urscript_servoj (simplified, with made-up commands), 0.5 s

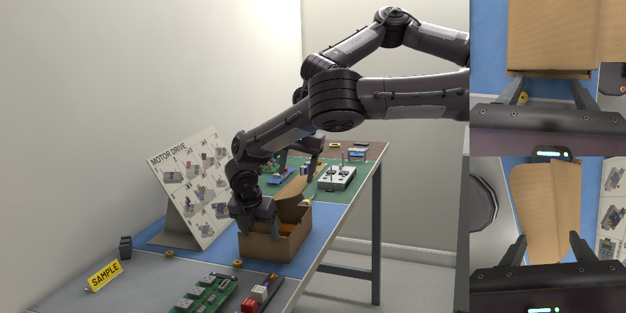R joints 112 8 -117 83 -66 12 76, 558 -11 206, 21 0 -98, 98 -1 21, 70. L joints 94 24 -126 64 -40 34 52, 613 123 84, 1 -41 -91, -100 1 -1, 75. Torso joints 843. Base. Camera 151 1111 616, 44 -85 -28, -89 -44 -8
right: servoj([1.9502, 0.1427, -2.0365, 1.4559, -1.1435, 0.2110, 1.3270])
right: rq_move(93)
left: servoj([1.6477, 0.4191, -2.2029, 1.1118, -0.6926, 0.5938, 0.9061])
left: rq_move(81)
set_torso([0.843])
set_base([0.000, 0.000, 0.0000])

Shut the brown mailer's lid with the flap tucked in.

right: servoj([1.9869, 0.2016, -2.0652, 1.6883, -1.0636, -0.0935, 1.4590])
right: rq_move(94)
left: servoj([1.6285, 0.3975, -2.2119, 1.0771, -0.6941, 0.6078, 0.9051])
set_torso([0.844])
set_base([0.000, 0.000, -0.0005])
